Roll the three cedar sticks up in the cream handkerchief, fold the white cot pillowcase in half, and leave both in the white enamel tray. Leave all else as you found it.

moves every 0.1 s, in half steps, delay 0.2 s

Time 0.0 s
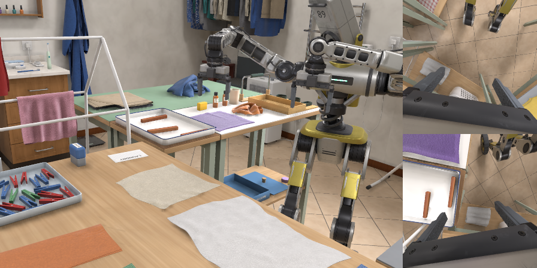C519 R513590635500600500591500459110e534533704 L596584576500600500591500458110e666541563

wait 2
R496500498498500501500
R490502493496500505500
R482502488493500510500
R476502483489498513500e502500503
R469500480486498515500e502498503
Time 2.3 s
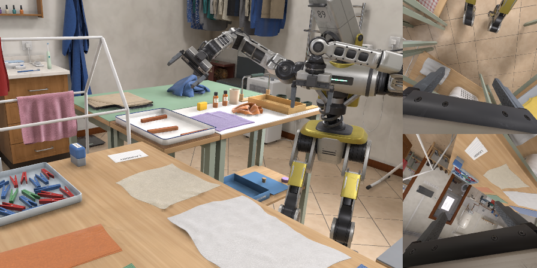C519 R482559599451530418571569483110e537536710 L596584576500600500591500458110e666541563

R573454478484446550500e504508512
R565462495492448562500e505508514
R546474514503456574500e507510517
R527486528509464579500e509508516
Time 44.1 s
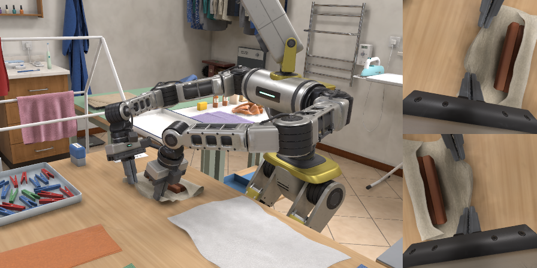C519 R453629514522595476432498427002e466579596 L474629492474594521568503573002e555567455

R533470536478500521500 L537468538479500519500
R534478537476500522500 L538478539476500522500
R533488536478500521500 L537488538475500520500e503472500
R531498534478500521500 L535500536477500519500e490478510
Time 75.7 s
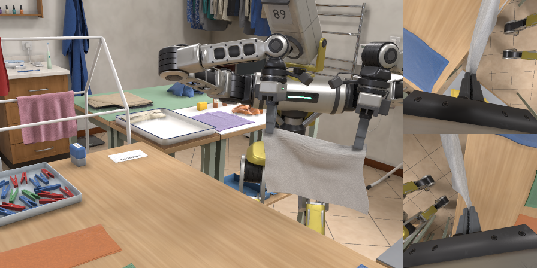C519 R547577485498598482461483410002e481539518 L596577464488598486539517590002e667541496

B500500498
B500500494
B500500488
B500500481
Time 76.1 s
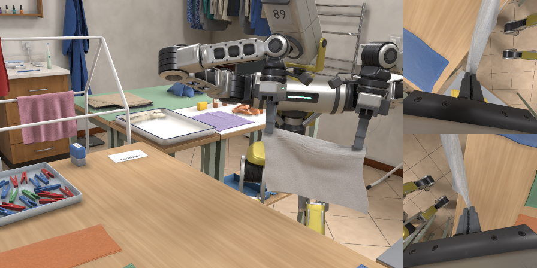C519 R546577485498598482460483410002e481539519 L595577464488598486540517590002e667541496

B500500474
R497500500 B500500468
B500500462
B500500457
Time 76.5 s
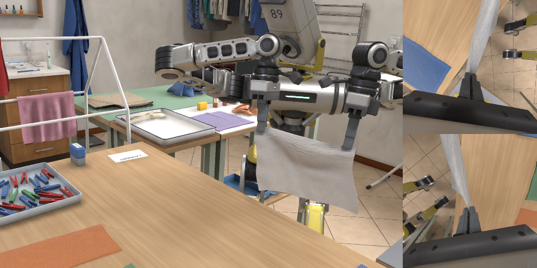C519 R538577489496598482452483414002e476540526 L584577463487598487548517586002e660541489

L499500498 B500500451
B500500446
B501500441
L500502500 B501500436
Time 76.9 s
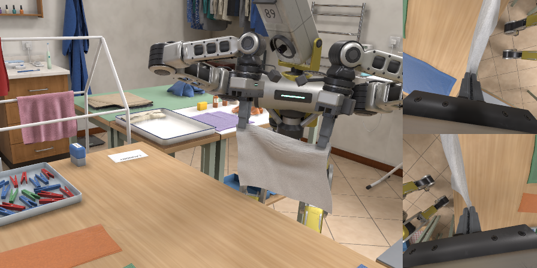C519 R526577496494598483441483421002e470540543 L569577464485598489559517579002e646541479

R497502500 B500500432
L498500501 B500500429
L498500501 B500500426
B500500423
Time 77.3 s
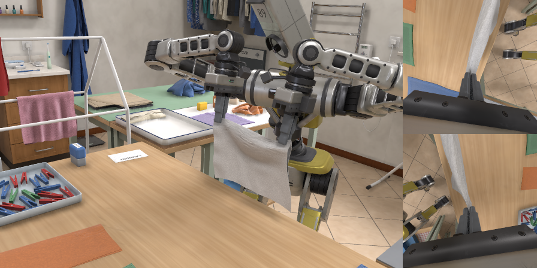C519 R508577511490598484424482437002e465540567 L543577470483598493576517563002e625541468

B500500420
B500500418
B501500417
L500500500500500500500 B501500417
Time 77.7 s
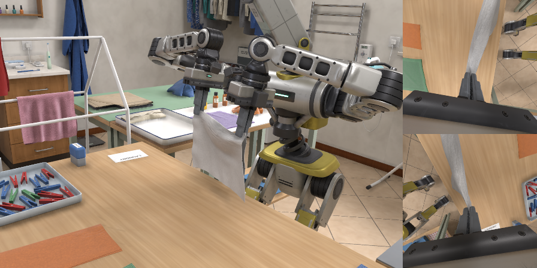C519 R496577528487598487413483454002e466540595 L520577481482598497587517545002e597541461

B500500417
B500500417
L500500500 B500500417
B500500419
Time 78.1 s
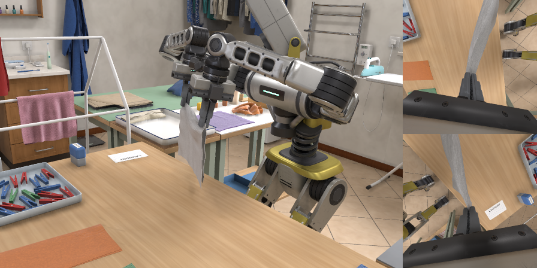C519 R485577555484598491403483481002e474540624 L496577503482598502597517518002e566541461

B500500421
B501500423
B501500426
B500500429
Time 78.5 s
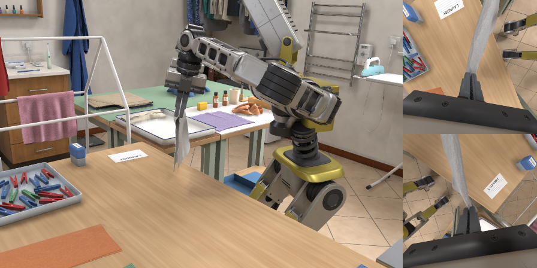C519 R483577576482598495402483502002e489540649 L481577523483598506598517497002e538541468

B500500433
B500500437
B500500442
B500500446
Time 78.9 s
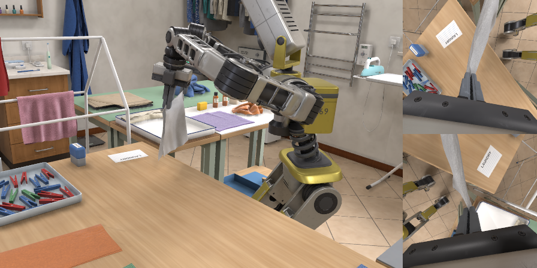C519 R485577597482598498404483523002e506540667 L472577545485598509596517477002e516541479

L500500497 B500500451
B500500457
B500500464
R500500500 B500500470
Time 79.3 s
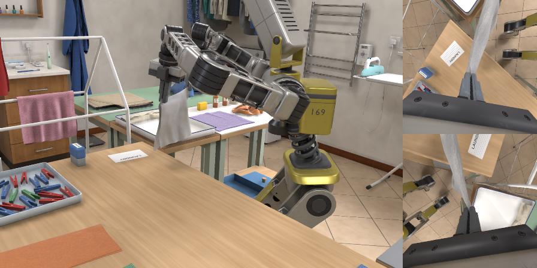C519 R489577612482598501409483538002e520540677 L468577563486598512591517461002e502541490

L499502498500498500500 B500500475
R500500500 B500500481
B501500488
R499500498 L500500497 B501500495
